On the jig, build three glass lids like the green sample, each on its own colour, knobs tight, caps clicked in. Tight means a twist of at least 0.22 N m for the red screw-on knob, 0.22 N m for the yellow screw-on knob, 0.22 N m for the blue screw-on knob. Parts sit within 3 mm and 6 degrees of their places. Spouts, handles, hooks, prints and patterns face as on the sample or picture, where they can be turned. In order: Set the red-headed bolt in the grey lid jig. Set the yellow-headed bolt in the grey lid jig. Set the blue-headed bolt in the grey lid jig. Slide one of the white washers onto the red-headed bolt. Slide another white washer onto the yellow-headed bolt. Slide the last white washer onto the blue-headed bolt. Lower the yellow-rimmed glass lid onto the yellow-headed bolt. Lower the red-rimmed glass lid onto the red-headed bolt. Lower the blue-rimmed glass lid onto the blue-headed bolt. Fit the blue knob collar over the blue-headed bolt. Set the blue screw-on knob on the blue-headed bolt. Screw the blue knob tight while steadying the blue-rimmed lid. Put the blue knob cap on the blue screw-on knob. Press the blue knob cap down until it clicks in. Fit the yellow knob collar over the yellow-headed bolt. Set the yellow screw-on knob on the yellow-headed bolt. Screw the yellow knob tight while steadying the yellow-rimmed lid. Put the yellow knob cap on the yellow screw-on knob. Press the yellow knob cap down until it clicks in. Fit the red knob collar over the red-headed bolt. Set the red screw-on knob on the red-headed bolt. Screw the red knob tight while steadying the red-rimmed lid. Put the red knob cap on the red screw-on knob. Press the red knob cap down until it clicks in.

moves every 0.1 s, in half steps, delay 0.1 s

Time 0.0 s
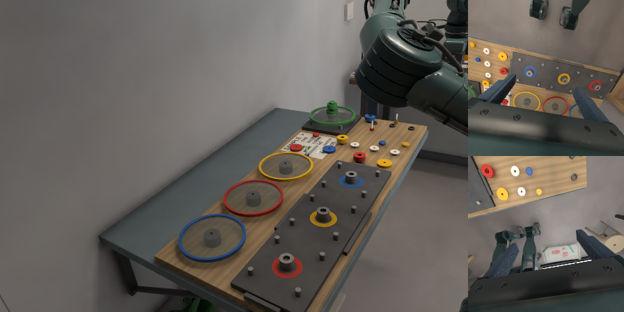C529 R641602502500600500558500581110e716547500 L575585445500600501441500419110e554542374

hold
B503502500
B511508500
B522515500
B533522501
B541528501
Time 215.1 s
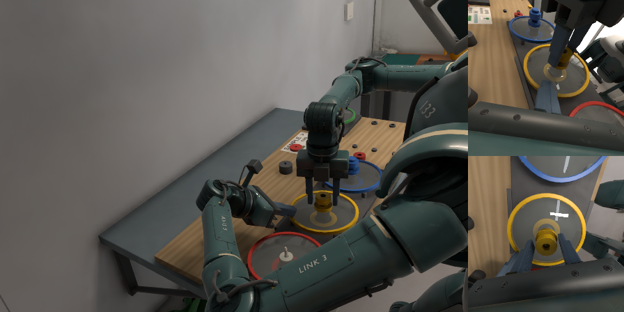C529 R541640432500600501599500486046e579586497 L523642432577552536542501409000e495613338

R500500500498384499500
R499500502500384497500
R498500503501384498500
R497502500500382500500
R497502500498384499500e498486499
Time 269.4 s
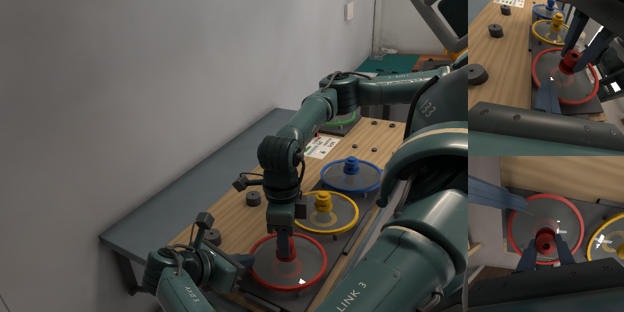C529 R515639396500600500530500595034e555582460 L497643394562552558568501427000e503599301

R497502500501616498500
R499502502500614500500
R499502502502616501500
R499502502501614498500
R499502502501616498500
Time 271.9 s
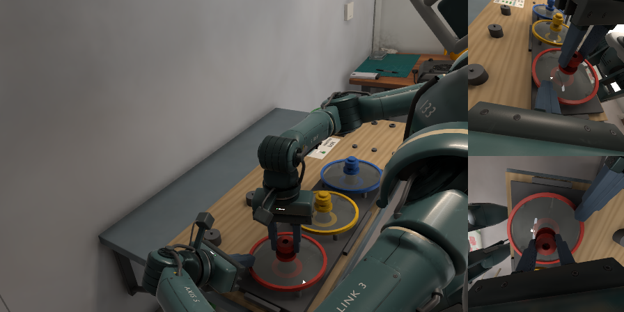C529 R515639395499600500403499525034e556594458 L497643394562552558568501427000e503599301

hold
hold
R497504500501498498512
hold
R497502500
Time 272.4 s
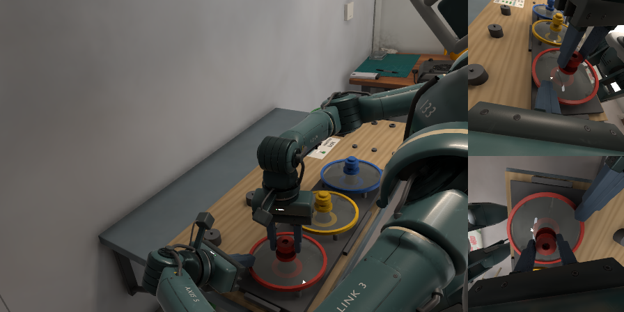C529 R515639396500600501403500525043e556594458 L497643395562552558568501427000e503599301

R497500500500500500500
R497500500500476500500
R497502500498432499500
R497502500498398499500
R497502500498386499500
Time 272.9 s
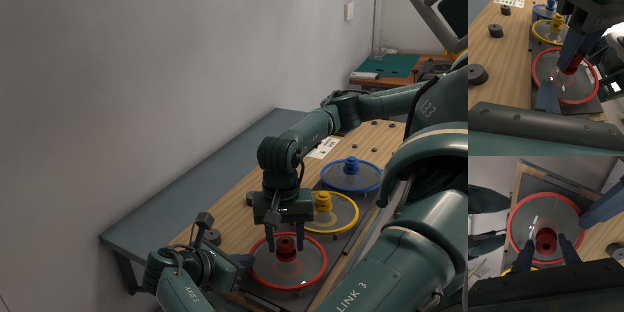C529 R515639396500600500400500494046e556593458 L497643394562552558568501427000e503599301

R497502500500384500500
R496500499498386499500
R497500500498386499500
R498502499498386499500
R498502499500386500500
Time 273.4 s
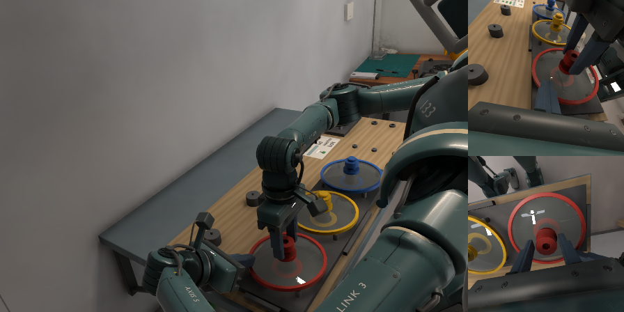C529 R515639396500600500454501411046e556589459 L497643394562552558568501427000e503599301

R498502499500386500500
R497502500498384499500
R497500500498384499500
R497500500498386499500
R497502500498386499500
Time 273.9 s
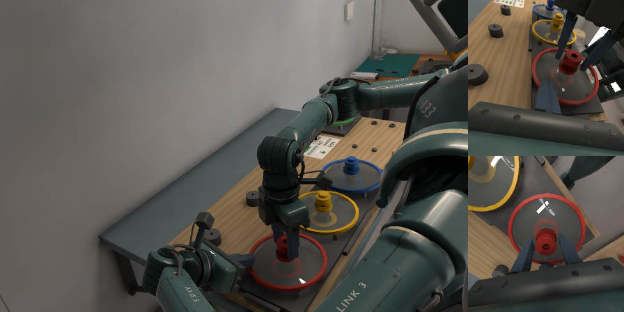C529 R515639396500600501553501415046e555586459 L497643395562552558568501427000e503599301

R497502500498386499500
R497502500500384500500e500498500
R497502500500384500500
R497502500498384499500
R496500499498386499500
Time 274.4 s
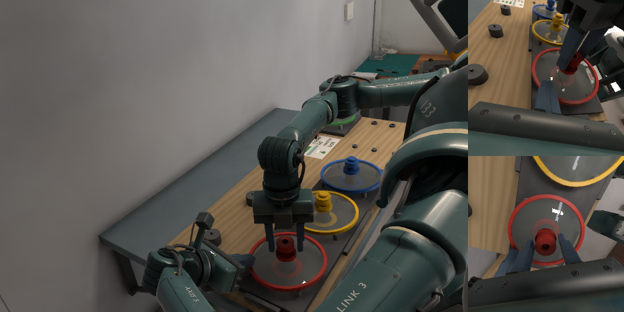C529 R515639396500600501600500502046e555584459 L497643394562552558568501427000e503599301

R497502500498386499500
R498502499500384500500
R497502500500386500500
R497500500500386500500
R497502500498386499500
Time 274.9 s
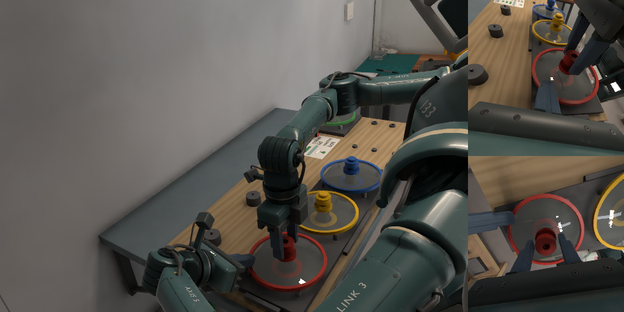C529 R515639396499600500550500587046e555582460 L497643394562552558568501427000e503599301

R497502500500386497500
R497502500501386498500
R498502499500386500500
R498502499498384499500
R497502500498410499500
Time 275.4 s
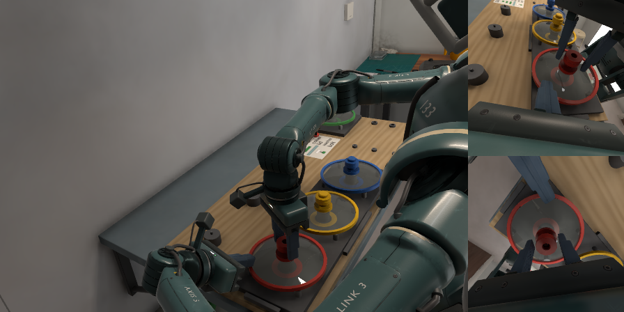C529 R515639396500600501451499587046e555581459 L497643394562552558568501427000e503599301

R497500500500454500500
R497500500
hold
hold
R497502500500500500460
R497502500500500500460
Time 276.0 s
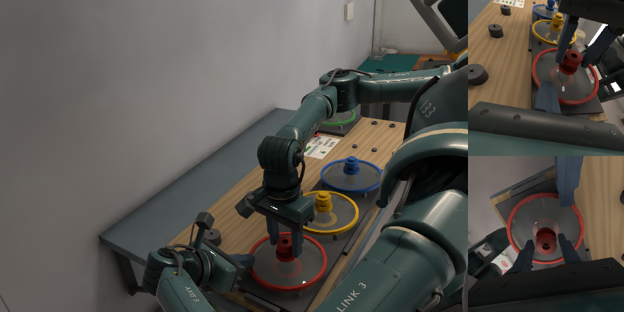C529 R515639396500600501427499568046e555581459 L497643394562552558568501427000e503599301

R497502500500500500460
R497502500498500499464
hold
hold
R497502500501526498500
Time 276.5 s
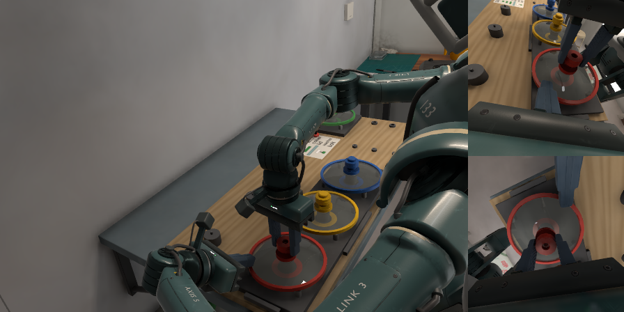C529 R515639396500600500427500568035e555581460 L497643394562552558568501427000e503599301

R497502500501570498500e500508497
R497502500502602501500
R497502500502612501500
R497502500500614500500
R497502500500616500500
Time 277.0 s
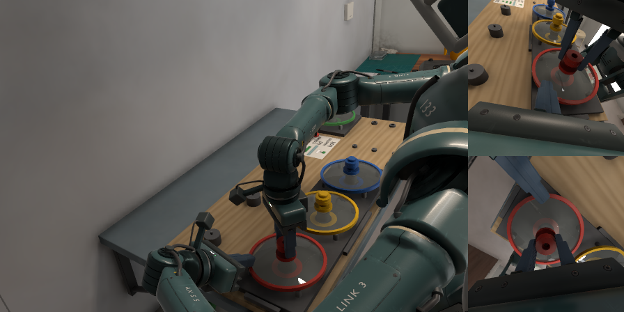C529 R515639396500600501480499598035e555582459 L497643394562552558568501427000e503599301

R497504500500616500500
R497504500501614498500e500508497
R497504500501616498500
R497504500500614500500
R499504502502614501500
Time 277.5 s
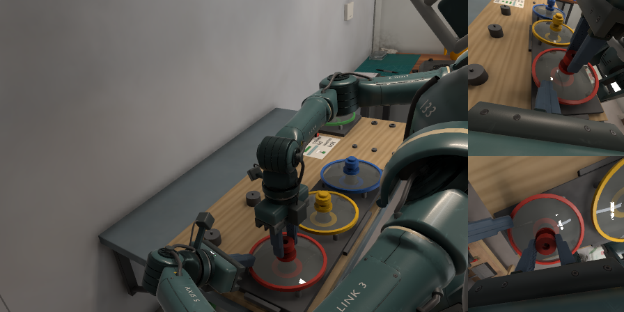C529 R515639395500600500575500567035e555583459 L497643394562552558568501427000e503599301

R499504502501614498500e500512497
R499504502501614498500
R499504502501616498500
R499504502501616498500
R499504502501614498500
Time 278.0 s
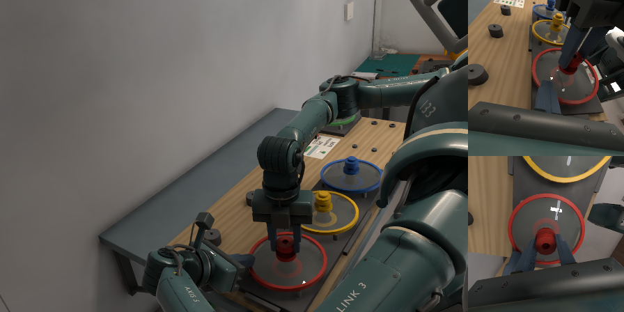C529 R515639395500600500595500470035e555585459 L497643394562552558568501427000e503599301

R499504502501614498500e501512498
R499504502501614498500
R499504502501616498500
R499504502501616498500
R499504502501616498500
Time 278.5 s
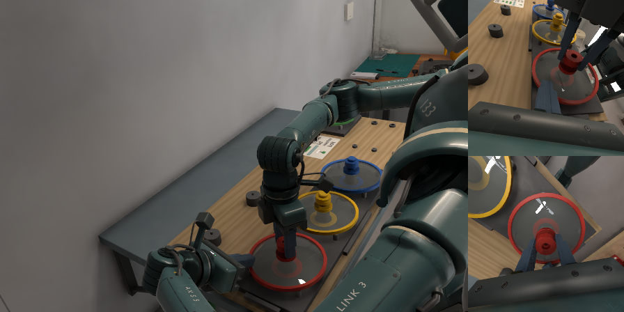C529 R515639396500600500524500403035e555587459 L497643394562552558568501427000e503599301

R499504502501614498500e501518496
R499504502501614498500
R499504502501616498500
R499504502501616498500
R499504502501616498500
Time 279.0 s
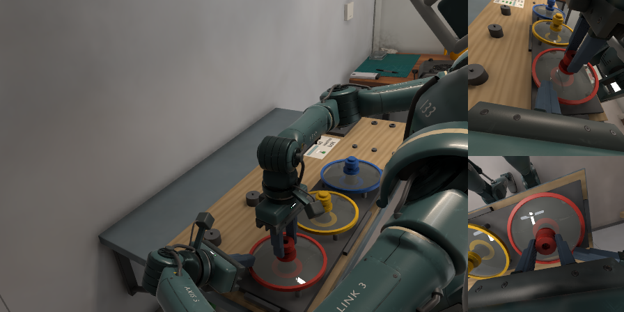C529 R515639396500600500429500430035e556590459 L497643394562552558568501427000e503599301

R499504502503616500500
R499506502503614500500
R499506502501590498500e502518494
R497504500501546498500
R497504500501514498500
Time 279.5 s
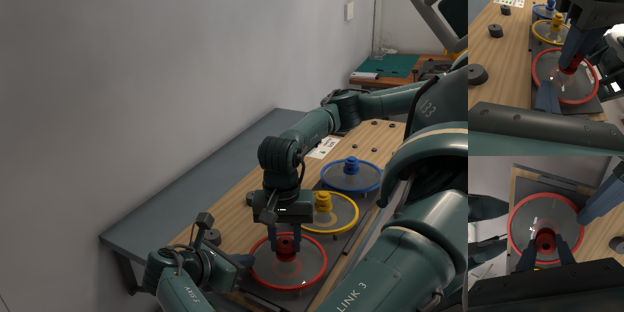C529 R515639396499600500402499520035e556593458 L497643394562552558568501427000e503599301

hold
hold
R499504502500500500511
hold
hold
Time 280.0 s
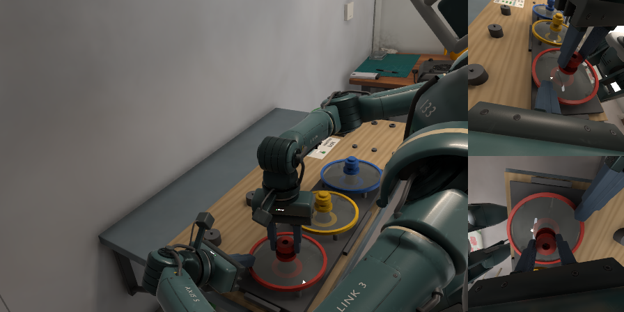C529 R515639396500600501404500526041e556594458 L497643394562552558568501427000e503599301

R496502499
R496502499498474499500
R497502500498430499500
R497500500500398500500
R497500500500386500500
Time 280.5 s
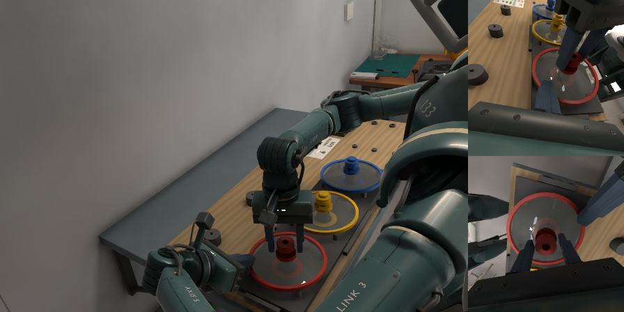C529 R515639396500600500400500504046e556593458 L497643394562552558568501427000e503599301

R498502499498384499500
R497502500498386499500
R497502500500386500500
R497502500500384500500
R497500500500382500500
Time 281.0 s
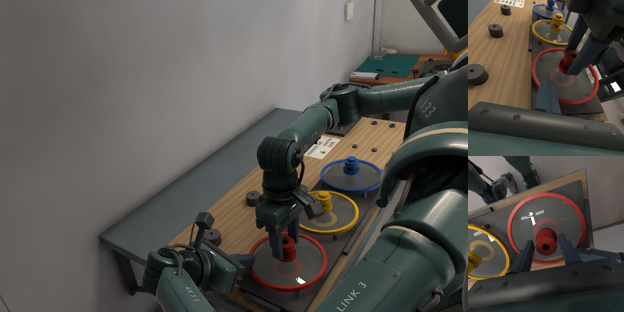C529 R515639396500600500444500417046e556589459 L497643395562552558568501427000e503599301

R497502500498384499500
R497502500498386499500
R497502500500384500500
R498500499500384500500e500498500
R498502499498384499500
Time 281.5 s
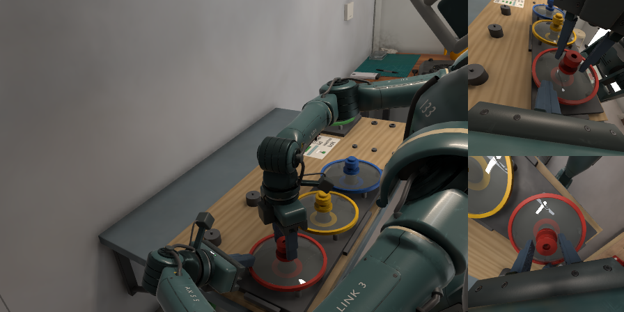C529 R515639396500600500544501410046e555586459 L497643394562552558568501427000e503599301

R497502500498386499500
R497502500500386500500
R496502499500384500500
R496502499500384500500
R497500500498384499500
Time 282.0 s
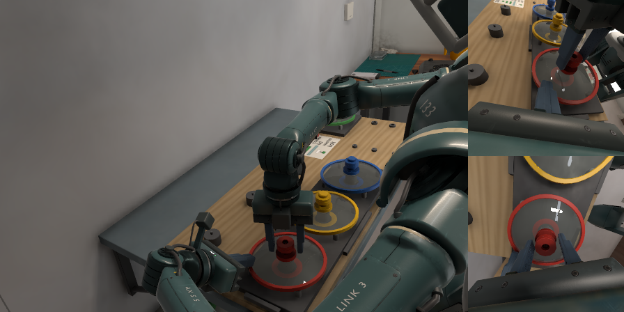C529 R515639396500600500600501492046e555584459 L497643394562552558568501427000e503599301

R500500500500384497500
R497502500500384500500
R496502499500386500500
R497502500498384499500
R497502500500384497500
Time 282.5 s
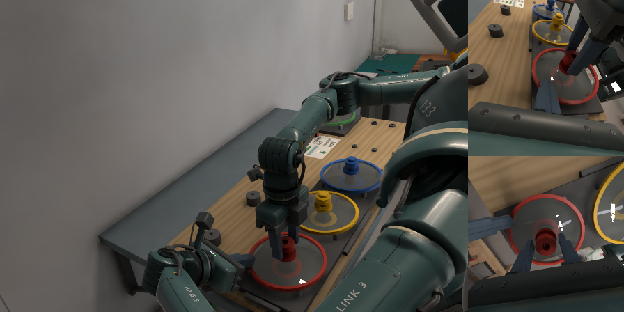C529 R515639396499600500558500582046e555582460 L497643394562552558568501427000e503599301

R497502500500386500500
R497500500500384500500
R497502500500384500500
R497502500498384499500
R498502499498408499500
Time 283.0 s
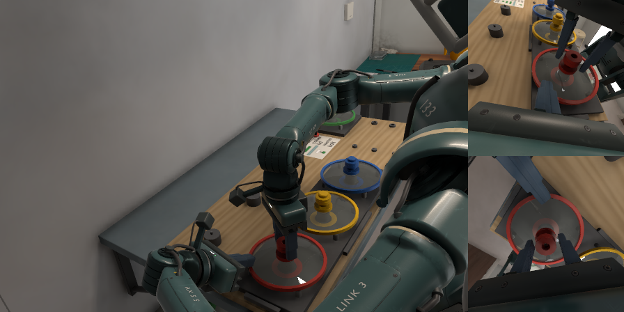C529 R515639396500600501459499591046e555581460 L497643394562552558568501427000e503599301

R497502500500454500500
R497502500
hold
R497500500501500498500
hold
